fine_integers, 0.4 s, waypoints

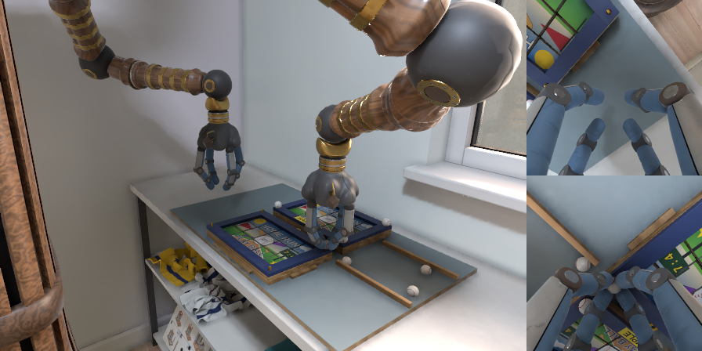R 546 -137 64, 1 2 -100, -4 100 2, 14, tips 0 -17 178, 17 0 178, 0 17 179, -16 0 179. L 462 228 125, 0 0 -100, -100 0 0, 44, tips 0 32 179, 32 0 179, 0 -32 179, -31 0 178. Base. Camera -50 -713 488, 55 78 -31, 82 -58 0
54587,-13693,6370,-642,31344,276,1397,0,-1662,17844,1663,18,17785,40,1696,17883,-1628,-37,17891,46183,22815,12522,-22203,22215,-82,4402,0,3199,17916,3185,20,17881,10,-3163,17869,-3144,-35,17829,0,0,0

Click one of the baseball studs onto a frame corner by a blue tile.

54587,-13693,5170,-651,31333,97,0,0,-515,17271,160,-41,16962,54,-83,16904,86,-15,16962,46189,22857,12549,-22213,22208,14,4467,0,3195,17920,3208,20,17888,10,-3235,17876,-3136,-35,17853,-40,-28,-1
